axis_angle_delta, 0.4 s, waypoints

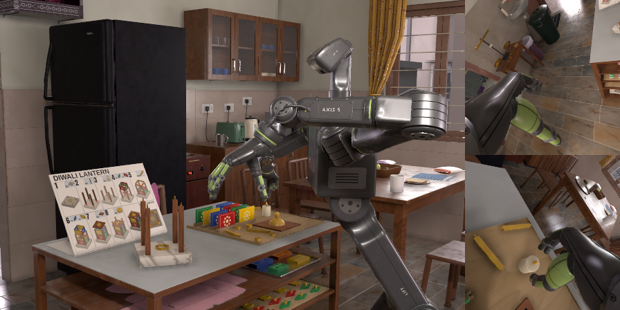R 217 -705 93, -3 1 -100, -15 -99 0, 50, tips 15 15 124, 24 79 125, 7 79 125, -10 40 66, -21 39 59. L 312 397 327, 1 0 -100, -100 0 -1, 96, tips 15 12 123, 21 -106 124, 4 -106 125, -13 -107 122, -28 -104 102. Base. Camera 285 1632 574, 3 -99 -12, -100 -4 1

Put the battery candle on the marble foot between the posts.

right position: -0.1 -0.1 -4.1; rotation: -0.90 0.43 -0.04 0.4; gripper: 5.0; thumb: 0.0 -0.1 0.0; index: 0.0 0.0 0.0; middle: 0.0 0.0 0.0; ring: 0.0 0.0 0.0; little: 0.0 0.0 0.0
left position: 0.0 0.1 0.0; rotation: -0.73 0.68 0.10 0.1
base: 0.0 0.0 0.0
